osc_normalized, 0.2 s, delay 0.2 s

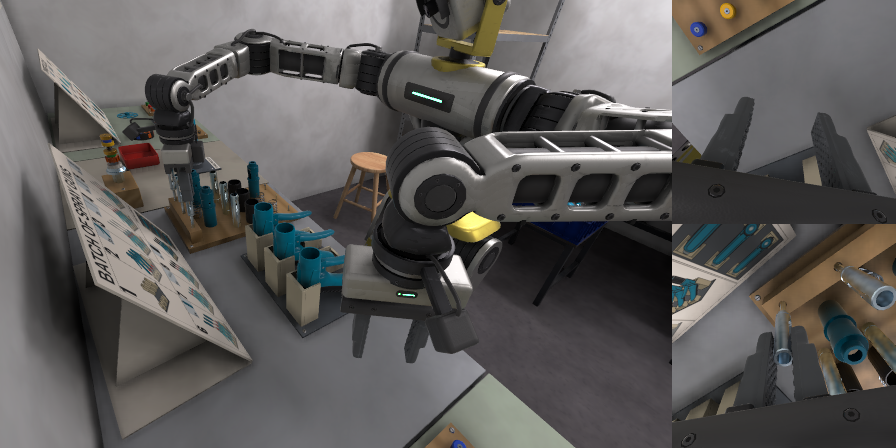R 519 -264 122, 0 0 -100, -38 -92 0, 13. L 469 290 184, 0 0 -100, 76 -65 0, 48. Base. Camera 672 426 497, -54 -63 -56, -80 60 8

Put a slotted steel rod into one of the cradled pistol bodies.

[0.000, 0.000, 0.122, 0.000, 0.000, 0.000, 0.88, 0.000, 0.000, 0.000, 0.000, 0.000, 0.000, 0.13, 0.000, 0.000, 0.000]
